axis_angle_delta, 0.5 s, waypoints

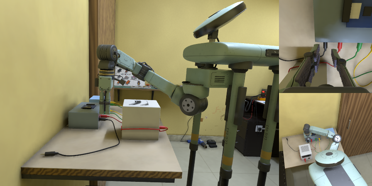R 665 -8 88, 2 0 -100, -25 -97 0, 30. Base. Camera 747 804 307, -28 -95 -17, -96 27 4

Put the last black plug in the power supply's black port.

position: 3.9 4.5 1.3; rotation: -0.03 0.12 0.99 3.4
base: 0.0 0.0 0.0
